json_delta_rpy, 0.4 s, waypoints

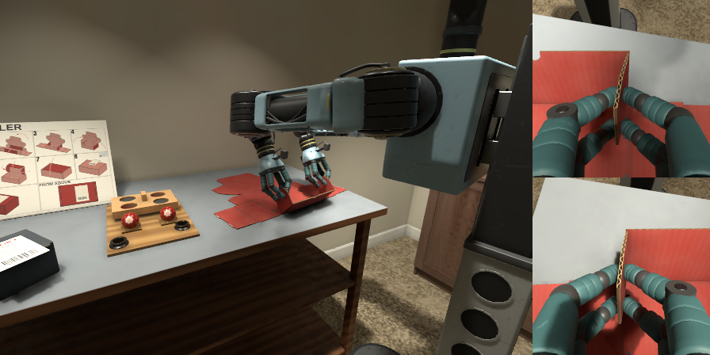R 433 -108 62, -52 1 -85, 2 100 0, 0, tips 19 -6 131, 19 8 131, -19 7 130, -19 -7 131. L 437 99 62, -52 2 -85, 3 100 0, 0, tips 19 7 130, 19 -7 131, -19 -8 131, -19 5 130. Base. Camera -147 684 385, 71 -64 -30, -66 -75 2

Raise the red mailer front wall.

{"right": {"position": {"x": 10.0, "y": 13.9, "z": -5.4}, "rotation": {"roll": 0.2, "pitch": 11.6, "yaw": 0.7}, "thumb": {"thumb_x": 0.0, "thumb_y": 11.7, "thumb_z": -6.0}, "index": {"index_x": 0.0, "index_y": -19.9, "index_z": -10.7}, "middle": {"middle_x": 0.0, "middle_y": -15.8, "middle_z": -8.6}, "ring": {"ring_x": 0.0, "ring_y": 17.5, "ring_z": -9.1}}, "left": {"position": {"x": 7.8, "y": -5.8, "z": -5.5}, "rotation": {"roll": 0.7, "pitch": 11.5, "yaw": 0.7}, "thumb": {"thumb_x": 0.0, "thumb_y": -11.1, "thumb_z": -5.2}, "index": {"index_x": 0.0, "index_y": 17.2, "index_z": -9.1}, "middle": {"middle_x": 0.0, "middle_y": 19.0, "middle_z": -10.0}, "ring": {"ring_x": 0.0, "ring_y": -16.0, "ring_z": -8.0}}}
